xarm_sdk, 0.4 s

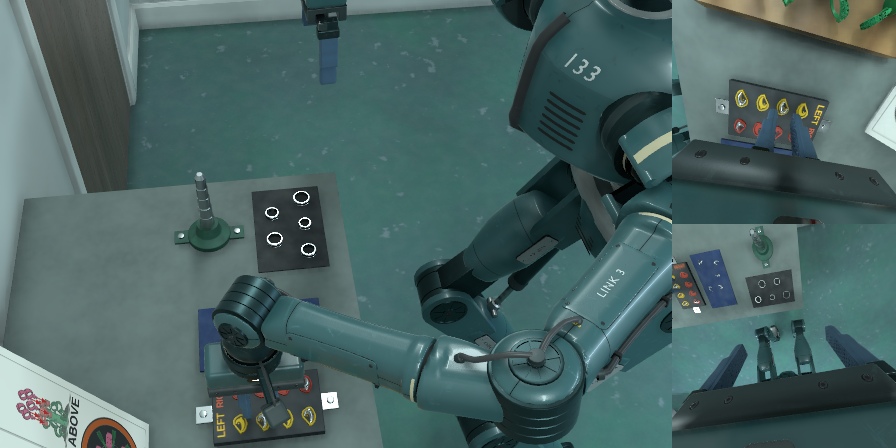R 406 -91 313, 0 0 -100, 0 -100 0, 110. L 548 251 37, 1 0 -100, 100 -7 1, 19. Base. Camera 562 753 978, -14 -63 -77, -98 20 1
right.set_servo_cartesian([406.1, -90.9, 313.2, 180.0, 0.0, 0.0])
right.set_gripper_position(850)
left.set_servo_cartesian([547.9, 250.7, 36.6, 179.5, 0.0, 85.8])
left.set_gripper_position(150)
base.move(0.0, 0.0, 0.0)

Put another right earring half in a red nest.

right.set_servo_cartesian([406.4, -91.2, 313.0, 180.0, 0.0, 0.0])
left.set_servo_cartesian([574.8, 181.5, 41.0, 180.0, 0.0, 115.1])
base.move(-0.1, 0.0, 0.0)
